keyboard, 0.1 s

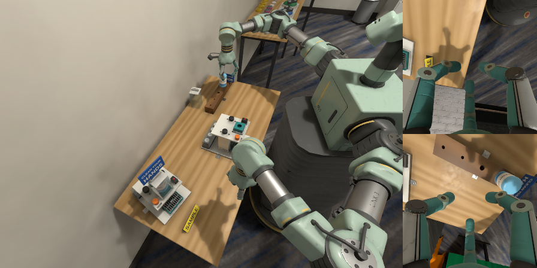R 97 669 945, 1 100 0, 51 0 86, 60, tips 0 -38 147, 33 19 146, -32 19 146. L 96 685 270, 0 100 0, 95 0 31, 35, tips 0 26 146, 22 -13 146, -22 -13 146. Base. Camera 884, -6 79 61, 100 7 0

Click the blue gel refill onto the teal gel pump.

R> a2 f9 w23
